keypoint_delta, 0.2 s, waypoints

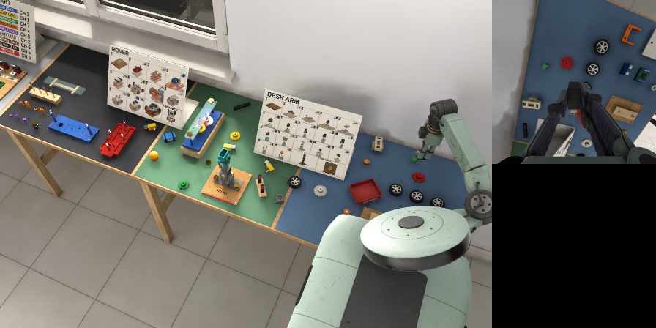R 647 1443 1056, 2 100 1, -9 1 -100, 19. Base. Camera 1669, -3 82 57, 100 3 0

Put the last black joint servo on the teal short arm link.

R444495499499500480505500518 B500500500
